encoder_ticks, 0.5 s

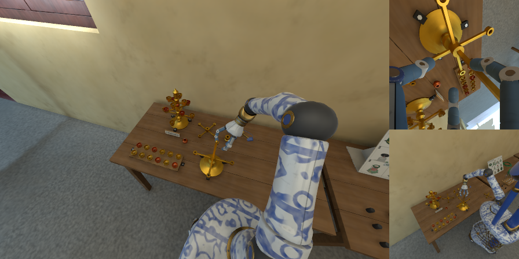R joints -11 41 11 91 19 68 -131, 448 233 198, -40 29 -87, -67 55 50, 59, tips 0 -41 146, 32 17 146, -31 17 146. Torso joints 545. Base. Camera 8 185 828, 57 28 -78, 44 -90 0
1927,2515,2169,3078,2263,2818,553,59,0,-41,146,32,17,146,-31,17,146,545,0,0,2048

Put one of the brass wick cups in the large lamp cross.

1772,2497,2120,2950,2220,2855,858,62,0,-40,146,34,19,147,-33,19,146,546,0,0,2048
